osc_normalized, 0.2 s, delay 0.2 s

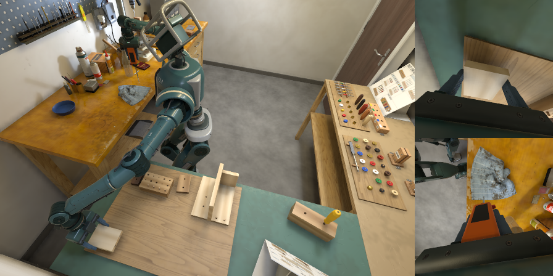R 331 -320 340, -1 -1 -100, 100 0 -1, 42. L 369 668 59, -36 11 -93, -30 -95 0, 81. Base. Camera -8 965 978, -9 -67 -74, -100 8 5

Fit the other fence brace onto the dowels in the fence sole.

[0.000, 0.000, 0.000, 0.000, 0.000, 0.000, 0.42, 0.000, 0.000, 0.000, 0.000, 0.000, 0.000, -0.30, -0.161, 0.084, 0.157]
